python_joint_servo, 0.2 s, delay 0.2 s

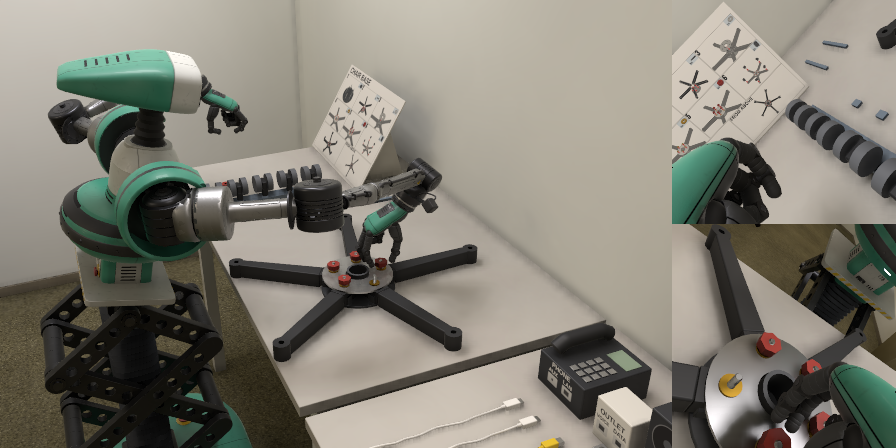R joints 107 25 -104 55 124 -110 -139, 546 -183 65, 1 1 -100, -99 16 -1, 35, tips 15 22 124, 24 72 125, 7 72 125, -10 40 66, -22 39 59. L joints 111 123 -80 124 104 -69 -14, 356 463 182, 1 1 -100, -97 26 -1, 21, tips 17 -22 107, 17 -72 108, 7 -44 75, -9 -40 66, -22 -39 60. Torso joints 166. Base. Camera -85 -1573 954, 31 83 -46, 93 -37 -3
right.servo_j([1.863, 0.441, -1.820, 0.968, 2.159, -1.915, -2.434])
right.gripper.move(0.035)
right.move_thumb(0.015, 0.022, 0.124)
right.move_index(0.024, 0.072, 0.125)
right.move_middle(0.007, 0.072, 0.125)
right.move_ring(-0.010, 0.040, 0.066)
right.move_little(-0.022, 0.039, 0.059)
left.servo_j([1.940, 2.144, -1.396, 2.168, 1.810, -1.213, -0.237])
left.gripper.move(0.021)
left.move_thumb(0.017, -0.022, 0.107)
left.move_index(0.017, -0.072, 0.108)
left.move_middle(0.007, -0.044, 0.075)
left.move_ring(-0.009, -0.040, 0.066)
left.move_little(-0.022, -0.039, 0.060)
torso.move(0.166)
base.move(0.000, 0.000, 0.000)

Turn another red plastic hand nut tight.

right.servo_j([1.881, 0.387, -1.874, 0.954, 2.105, -1.959, -2.601])
right.move_thumb(0.015, 0.021, 0.124)
right.move_index(0.024, 0.071, 0.125)
right.move_ring(-0.010, 0.040, 0.065)
right.move_little(-0.021, 0.039, 0.058)
left.servo_j([1.939, 2.142, -1.399, 2.166, 1.810, -1.210, -0.238])
left.move_thumb(0.016, -0.022, 0.107)
left.move_index(0.017, -0.071, 0.108)
left.move_middle(0.006, -0.044, 0.075)
left.move_ring(-0.010, -0.040, 0.065)
left.move_little(-0.021, -0.039, 0.059)
